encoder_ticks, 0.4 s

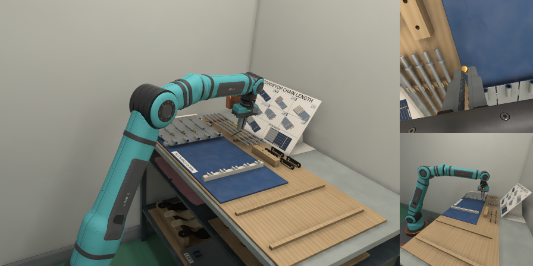R joints -41 23 74 9 81 -74, 668 575 131, -6 15 -99, -92 -40 0, 7. Camera 266 -774 705, 14 90 -40, 99 -13 7
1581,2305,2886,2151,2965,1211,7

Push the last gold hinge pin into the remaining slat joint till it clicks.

1575,2265,3060,2588,2775,1018,0
